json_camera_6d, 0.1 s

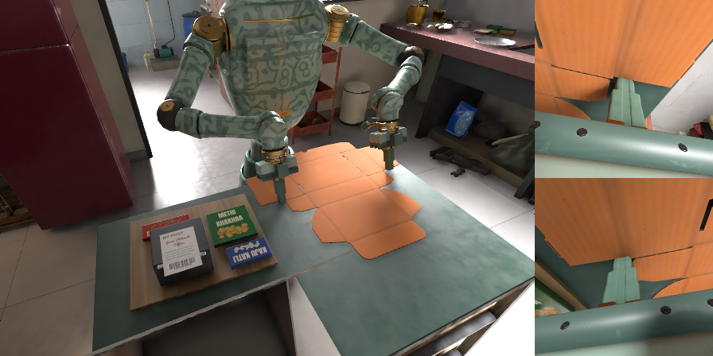R 42 61 863, 16 94 31, 92 -26 31, 0. L 405 -40 978, 17 93 32, 91 -27 31, 0. Base. Camera 1412, -2 -79 -61
{"right": {"position": [0.042, 0.061, 0.863], "rotation": [-0.371, -0.238, 0.898, 0.915, -0.258, 0.310], "gripper": 0.000}, "left": {"position": [0.405, -0.040, 0.978], "rotation": [-0.370, -0.240, 0.898, 0.914, -0.268, 0.305], "gripper": 0.000}, "base": [0.000, 0.000, 0.000]}

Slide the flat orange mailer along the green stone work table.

{"right": {"position": [0.038, 0.053, 0.872], "rotation": [-0.369, -0.277, 0.887, 0.919, -0.253, 0.304], "gripper": 0.000}, "left": {"position": [0.401, -0.045, 0.988], "rotation": [-0.376, -0.269, 0.887, 0.914, -0.265, 0.307], "gripper": 0.000}, "base": [0.000, 0.000, 0.000]}
